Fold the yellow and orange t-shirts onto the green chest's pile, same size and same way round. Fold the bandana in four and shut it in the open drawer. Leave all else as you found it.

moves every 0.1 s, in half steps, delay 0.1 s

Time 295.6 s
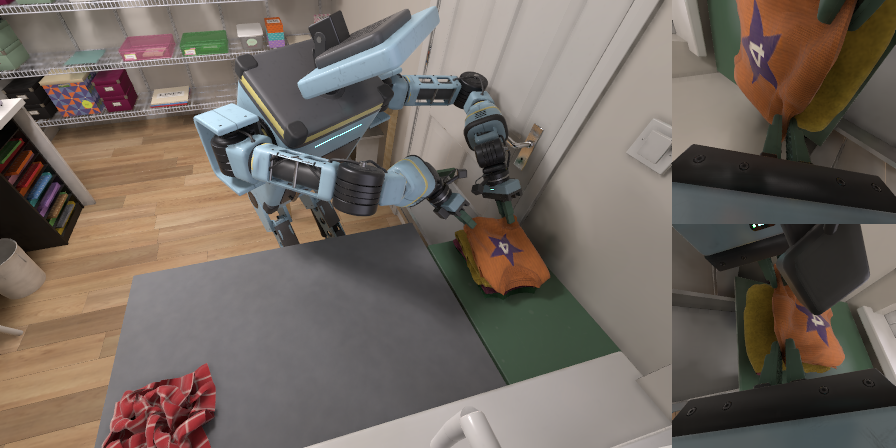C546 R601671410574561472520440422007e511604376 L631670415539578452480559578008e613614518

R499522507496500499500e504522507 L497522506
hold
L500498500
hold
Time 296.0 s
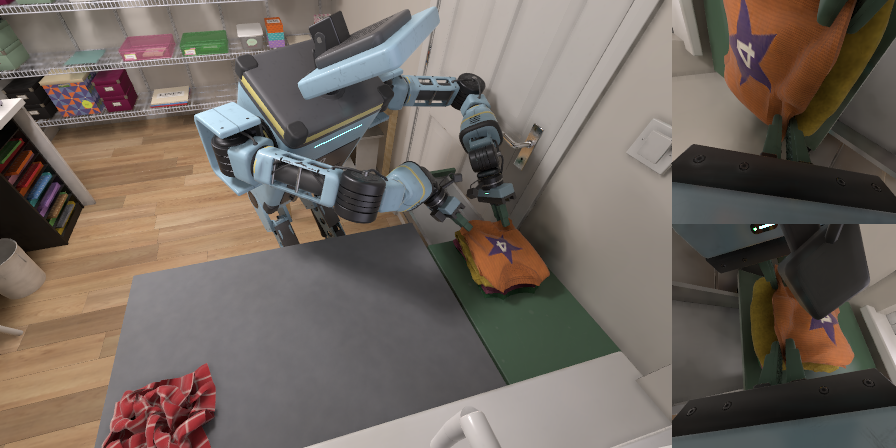C546 R601675412575559471519438424007e512610377 L631674417540576449480561577008e612616520

hold
hold
R501494501500500500511 L503496503500500500511
R500490503500500500515e496510493 L503490506500500500515
R494486503e496504493 L500484506
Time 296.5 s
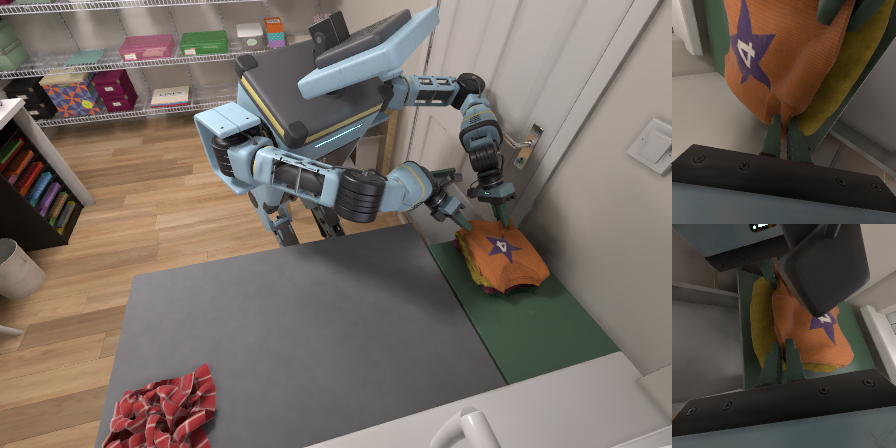C546 R601674412575559471519438424018e511610377 L631674417540577449480561577022e612616521

R492488500e494494492 L497482503
R490484501 L494482503
R487486501 L494486506
R487486504 L494484509
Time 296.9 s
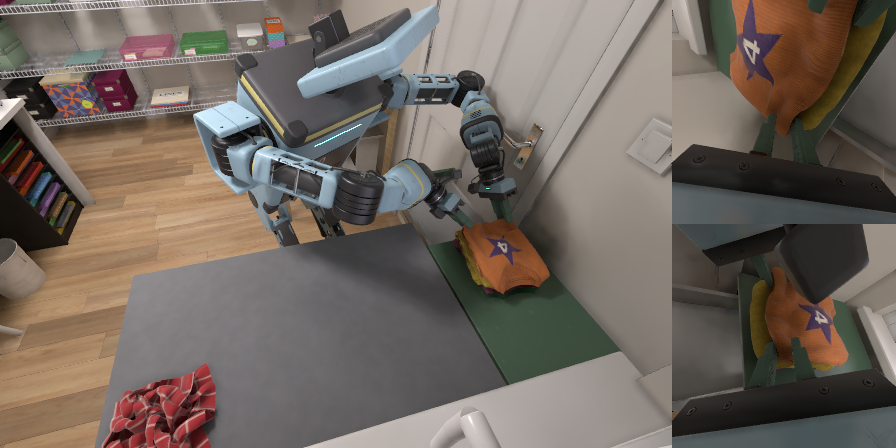C546 R599672412575559471519438424022e511609376 L630671418539577449480561577023e612615522

R487488504 L494484509
R487488504 L493484510
R486488506501500501504 L493486510500500500503
R477484500506502503500 L492484506507498499500
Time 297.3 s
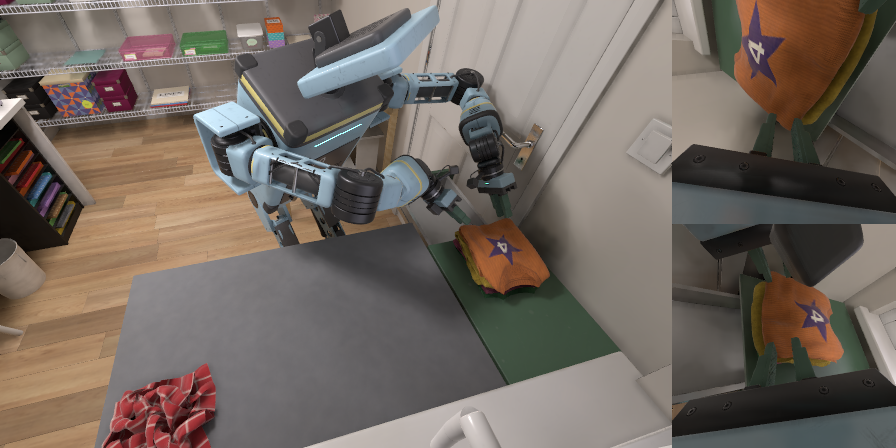C546 R596669413575560471519438424022e510607374 L629667420540576449480561577023e611613524

R469480489510506507500 L492480500514498494500
R465478482514506508500 L490476496517498494500
R463478483514506508503 L490476496518498496503
R462478485511506508500 L490476496517496494500
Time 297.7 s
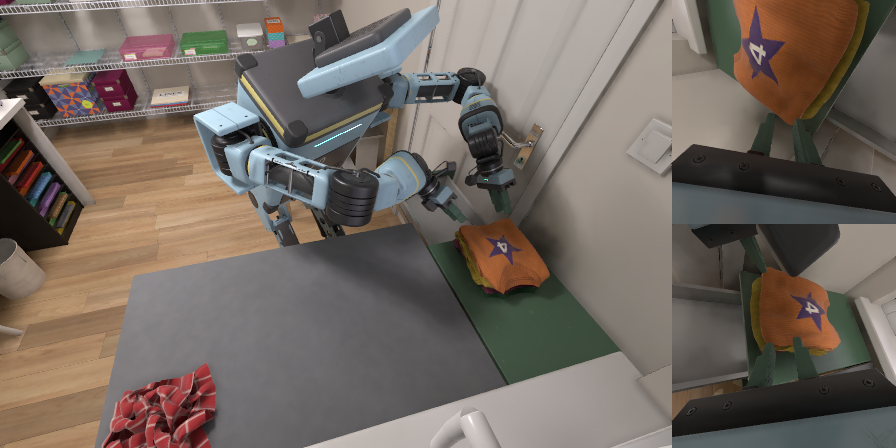C546 R590665412572564473519444419026e506604369 L627663420542579456481555581026e612612521

R463476486511506508500e474478469 L492478497517496494500
R465476485514506508500e473476470 L492478497518498493500e507480462
R467480485514506508500 L492478497517498494500
R479486490 L494484497511498497500
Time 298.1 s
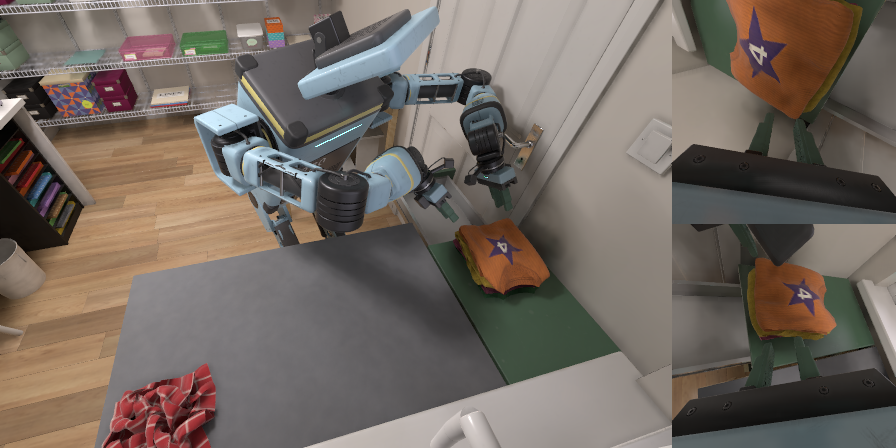C546 R582660409566571476519453414029e501600362 L625658420546582467481545587029e614609513

hold
hold
hold
hold
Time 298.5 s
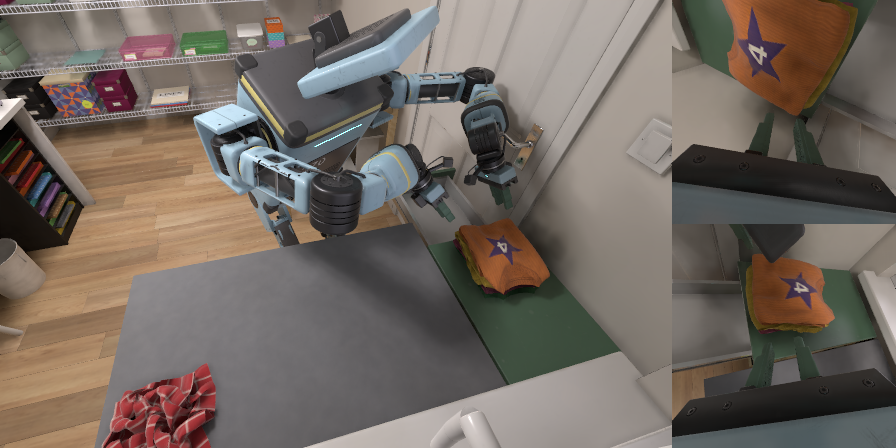C546 R580658407564573478518457412029e499599360 L624656420547583472481541589029e614607510

hold
R494500483493490496509
R490498468484482490517
R487498459480478489500
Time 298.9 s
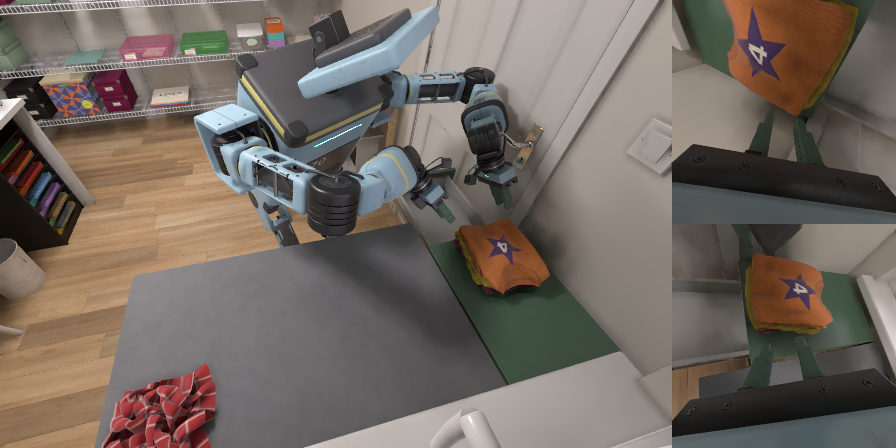C546 R579658405567571478522453414040e498598359 L624656420547583472481541589029e614607510

R487498462480478489507
R490500465480478489500
R491500466482478487508
R494500466483478489500e465498473
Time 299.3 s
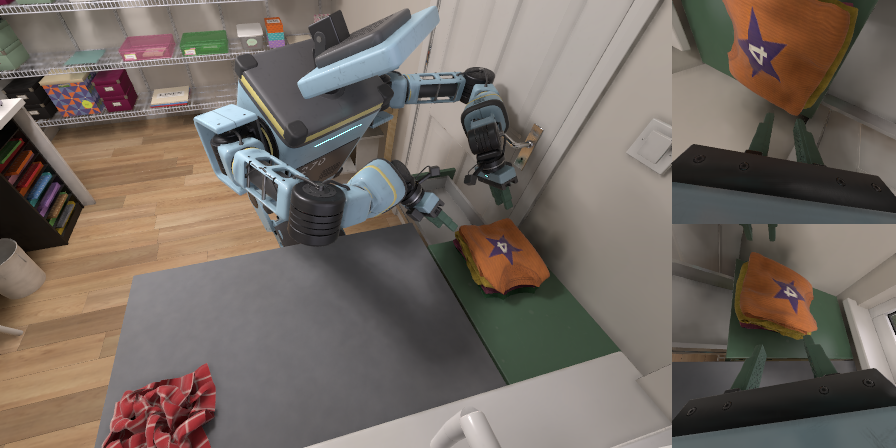C546 R576658397576562480530439427059e490598352 L624656419547583472481541589029e614607510

R496502467482480490508e467498476
R498502470480480489500e470502479
R500502475483480489508e469510480
R501504484486482492500e467540476 Le500498500
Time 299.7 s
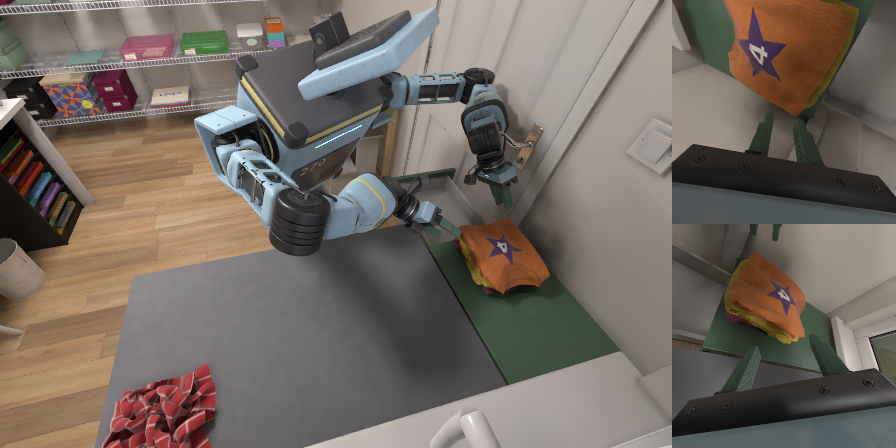C546 R576659390584553485535427441075e483598347 L624656419547583472481541589029e614608510

R504500487490488493500e467568476
R503506497493490496500e459618476
R506492494493490493500e449646489
R501502484491492494506e443666506
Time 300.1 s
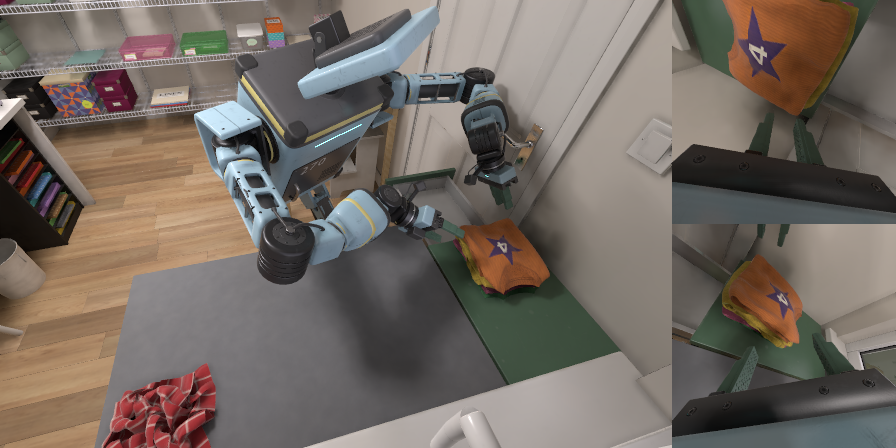C546 R576659389587548490537422450077e476612342 L624656419547583472481541589029e614607510

R503504477490492493500e445668527
R503508477487490493500e452638537
R504506482487488493506e465586530
R507508484486486492500e473540513
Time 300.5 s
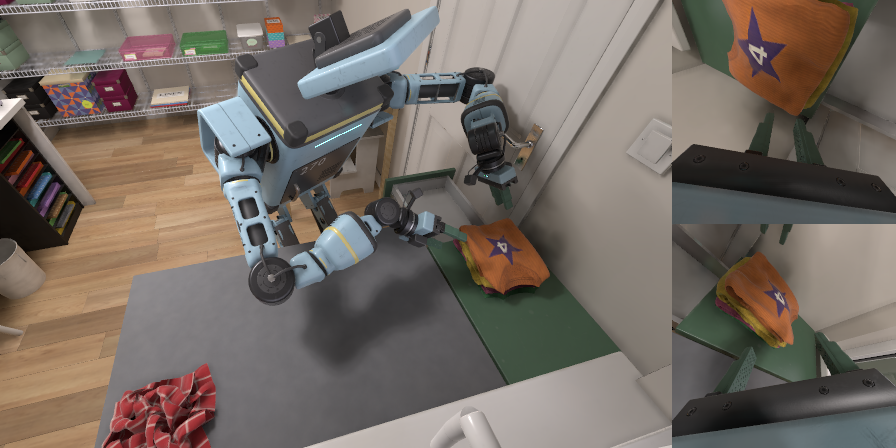C546 R577659385590543494537416461089e463648347 L624656419547583472481541589029e614607510

R510512484483482489506e475516500
R511512483482478487500e477502494
R513516484482478487505e480502494
R514520486482478490500e486506500
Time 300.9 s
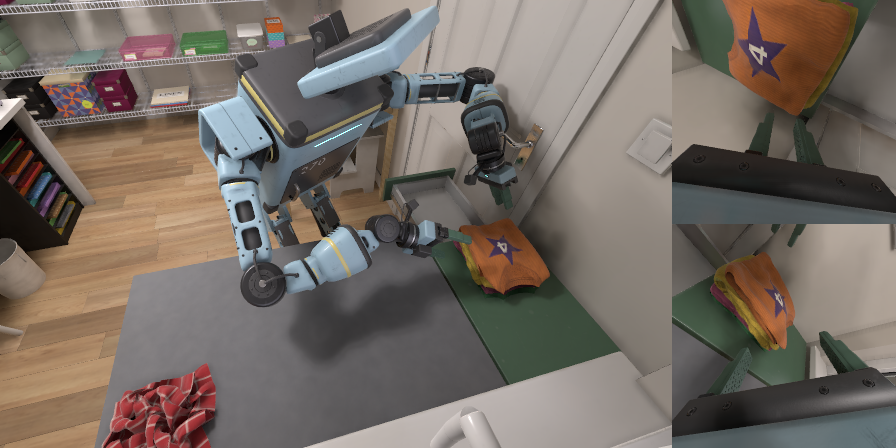C546 R579662382593536502535409476099e459649347 L624656419547583472481541589029e614607510

R517522486482478490506e492506500
R518520484482478487500e496500499
R520522483483478489504e503494497
R525520483484480490500e516486496
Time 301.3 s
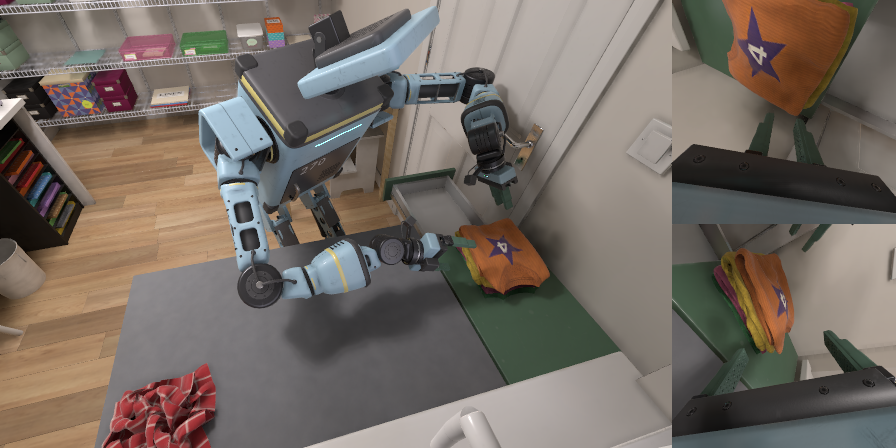C546 R583666379595529513529405494110e457650347 L624656419547583472481541589029e614607510

R535522484486484492500e528482497
R549522493490490496500e545490511
R559522503496496499500e557500522
R542514505e540504520
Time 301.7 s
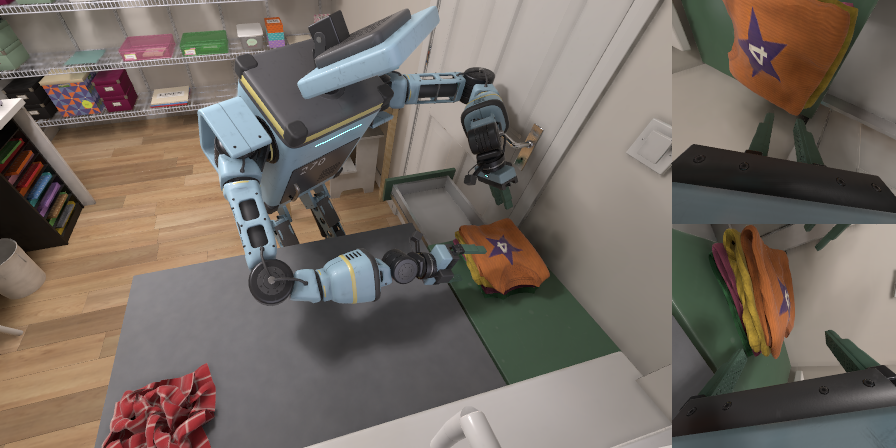C546 R592671376595525520525403505110e463647347 L624656419548583472481541589029e614607510

Re514504508
R501500499
hold
hold
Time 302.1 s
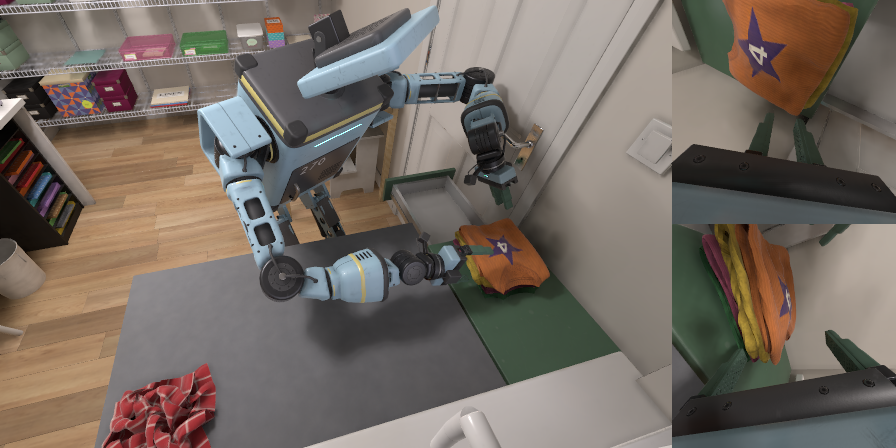C546 R595672376595525520525403505110e468648350 L624656419547583472481541589029e614607510

R507500501
R514500506
R520500506
R520502506
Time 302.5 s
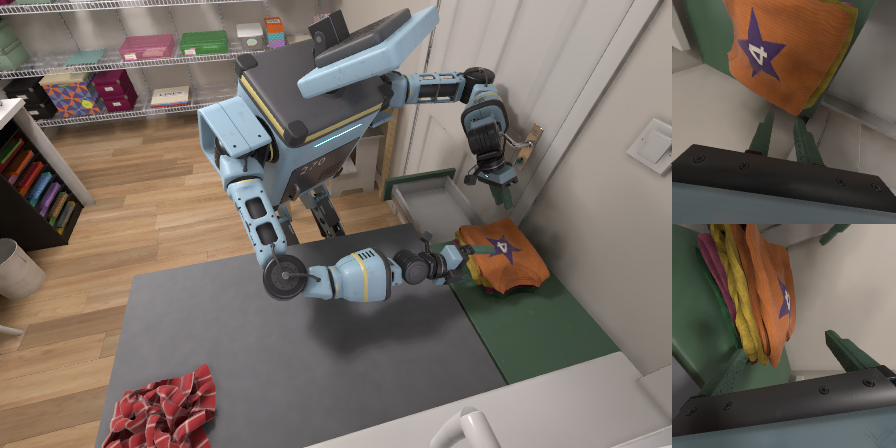C546 R598672377595525520525403505110e470648350 L624656419547583472481541589029e614607510

R518502504
R518500504
R520498503
R520498506
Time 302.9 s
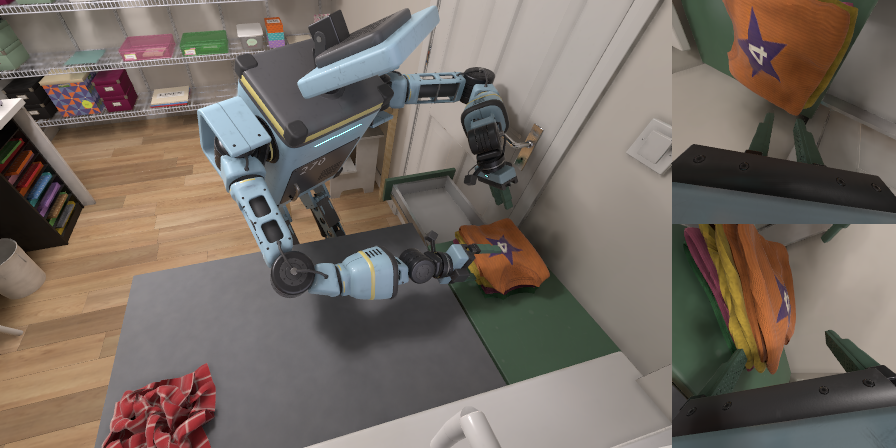C546 R602672378595525520525403505110e475647352 L624656419547583472481541589029e614607510

R520500506
R518502504
R518500504
R520500503
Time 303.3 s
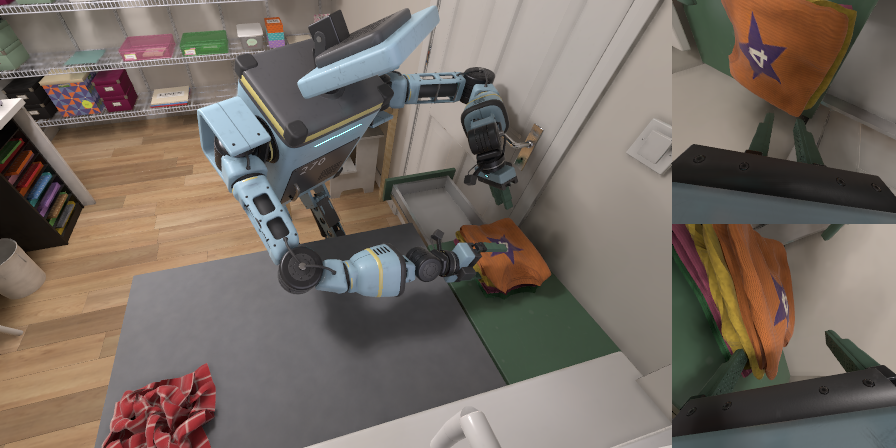C546 R606673379595525520525403505109e478646354 L624656419547583472481541589029e614607510

R521498504
R520500506
R513500504
hold
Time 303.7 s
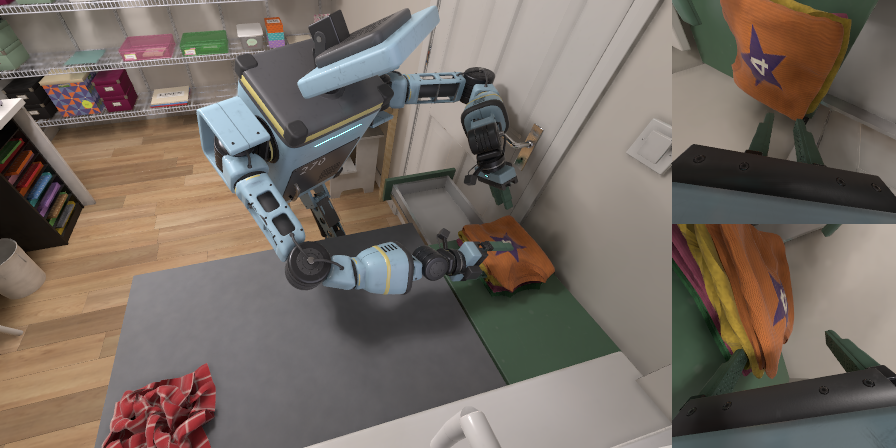C546 R610672380595525520525403505110e483644356 L624656419547583472481541589029e614607510

hold
hold
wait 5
L513502479504502504509
L522506457509502508518
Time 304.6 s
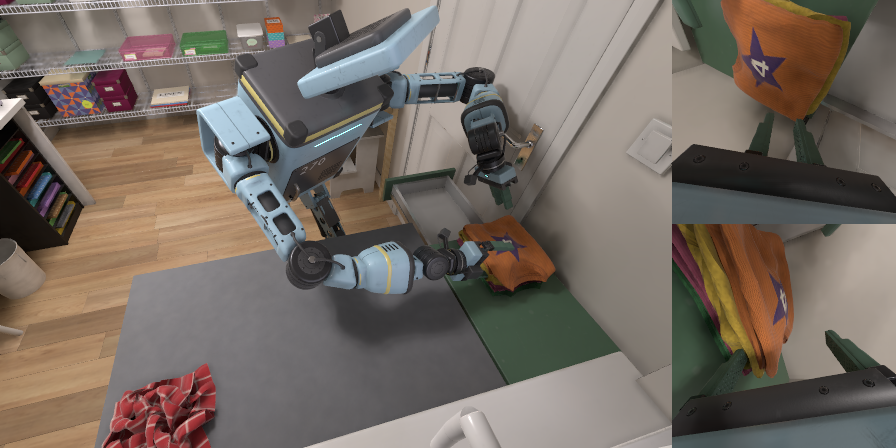C546 R610672380595525520525403505110e483644356 L625656419547584472481540589029e614607510

R501500499 L527512448511504511500
L528516449511504514508
L527518453510504513500
L525520452511504511508
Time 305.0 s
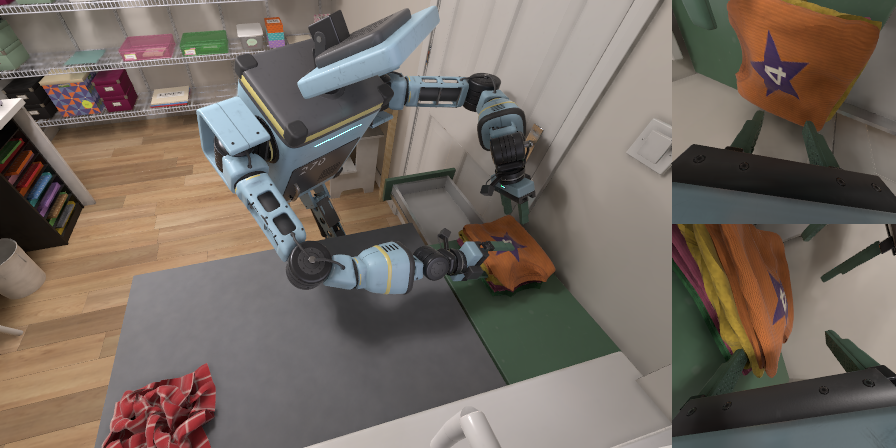C546 R610672380595525520525403505110e483643356 L631659408538590478480531593055e615607498

L524526453513504513500
L522530455513502515507
L521534459513502515500
L517534463511502514500
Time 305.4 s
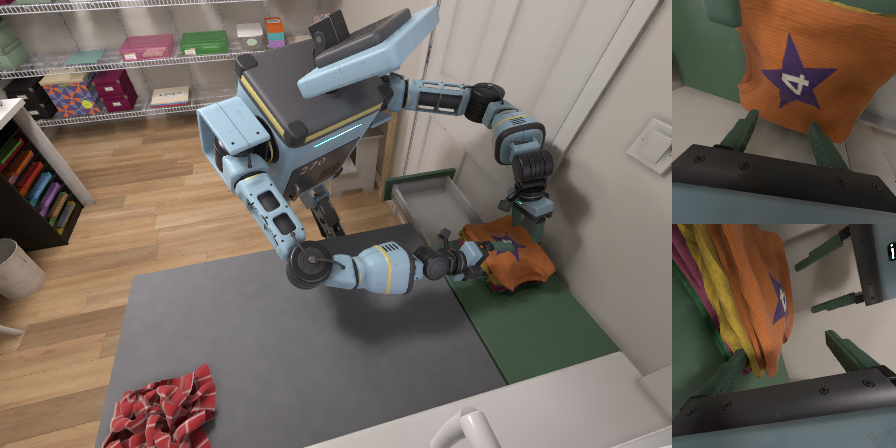C546 R610672380595525520525403505110e483643356 L636666397526596487479518596070e612610481

L511522477509502508500
L504506493
hold
hold
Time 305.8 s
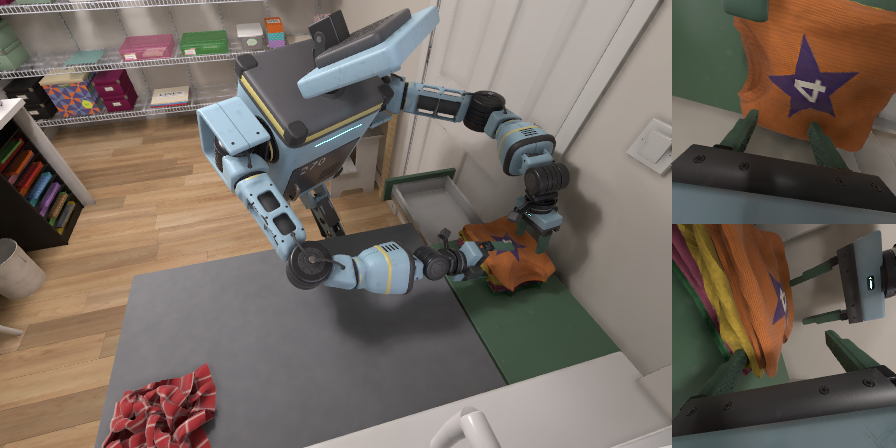C546 R610672380595525520525403505110e483643356 L637669395522597491480514597070e611611475

hold
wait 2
L500502500
hold
L501504499
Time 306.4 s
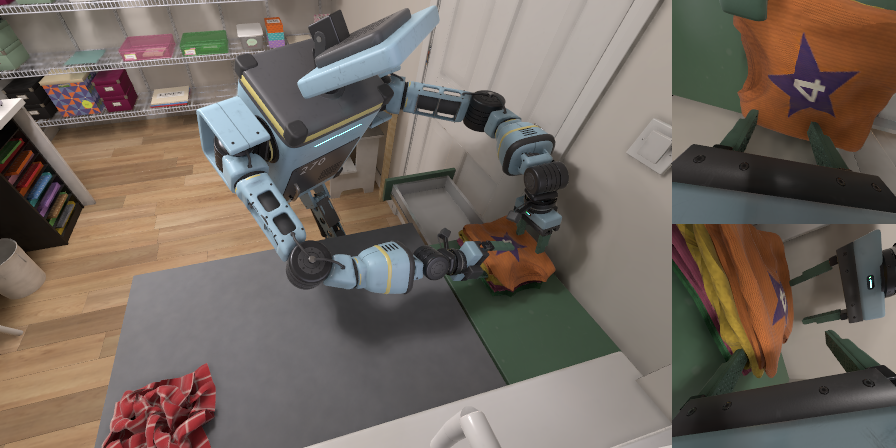C546 R610672380595525520525403505110e483643356 L637669395523597491480514597070e611611475

hold
L500502500
L500502500
L500504500
hold
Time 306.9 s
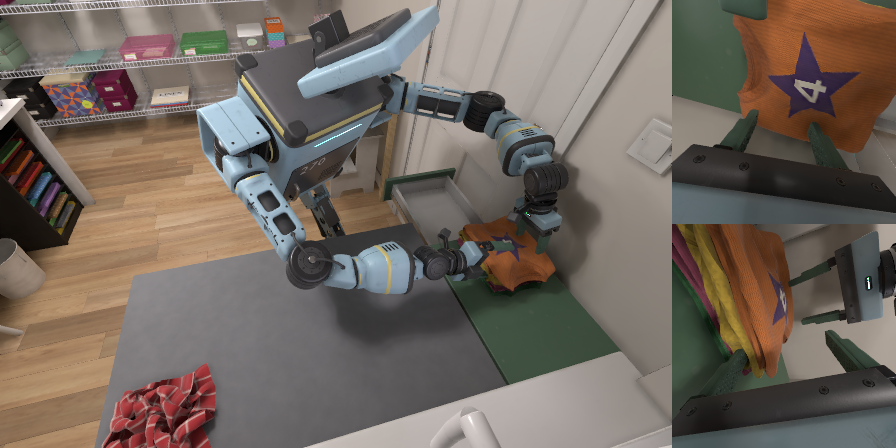C546 R610672380595525520525403505110e483643356 L638669395523597491480514597070e611612475

L500502500
L500502500
hold
hold
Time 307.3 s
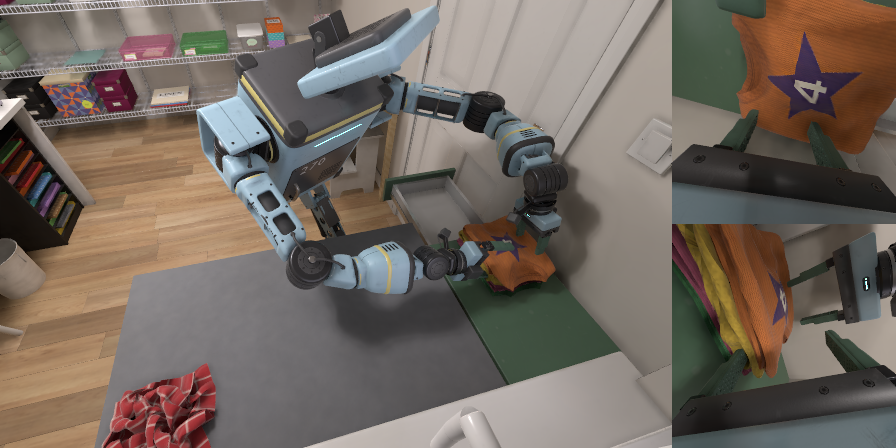C546 R610672380595525520525403505110e483643356 L638670395523597491480514597070e611612475

hold
L500502500
L500508500
L500512500
L500512500
L500510500
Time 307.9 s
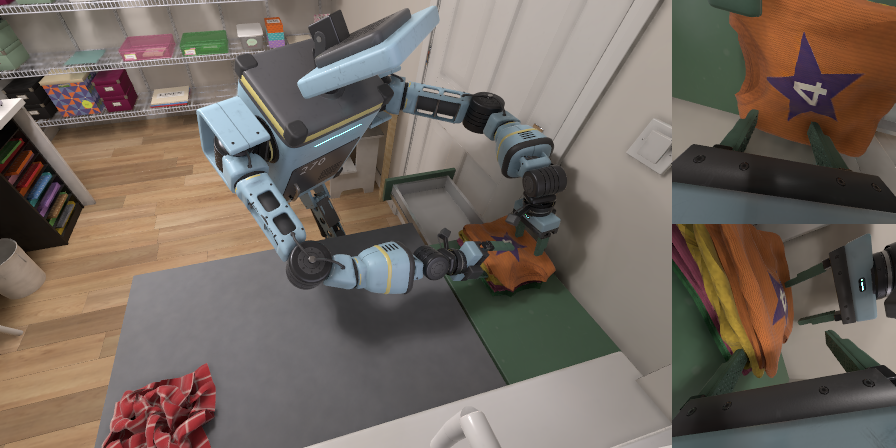C546 R610672380595525520525403505110e483643356 L638671395522597491480514597070e611613475

L500510500
L500512500
L500512500
L501512501
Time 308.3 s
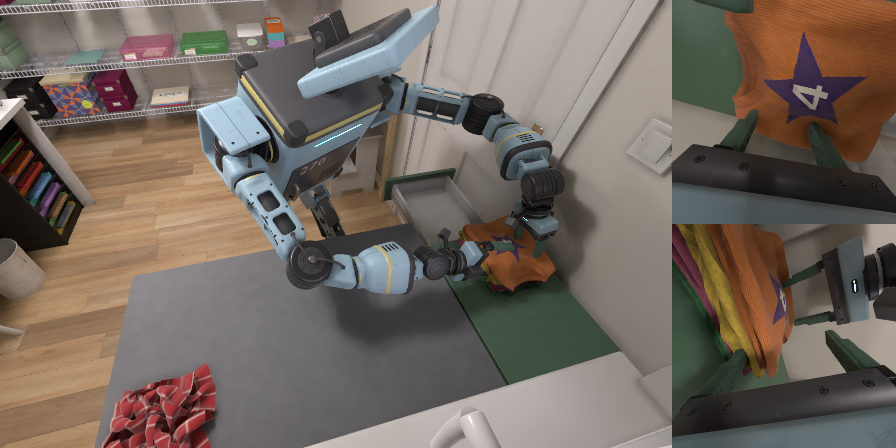C546 R610672380595525520525403505110e483643356 L638674395522597491480514597070e610614475

L500512500
L500512500
L500512500
L500510500
